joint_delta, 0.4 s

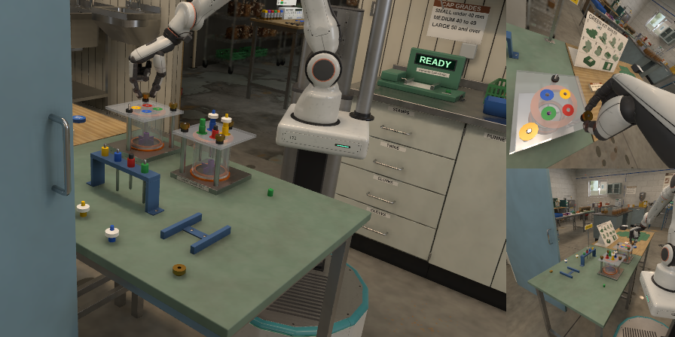R joints 85 12 117 33 22 -60, 173 -569 175, -1 -1 -100, 43 -90 0, 9, tips 15 44 176, 27 87 179, 9 63 99, -14 59 88, -31 57 80. Torso joints 540. Base. Camera 1745 92 611, -92 -16 -37, -21 97 11

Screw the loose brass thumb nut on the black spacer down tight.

R499499500498500503503t508496500i494504500m500500500r500500500l501500500 B500500500
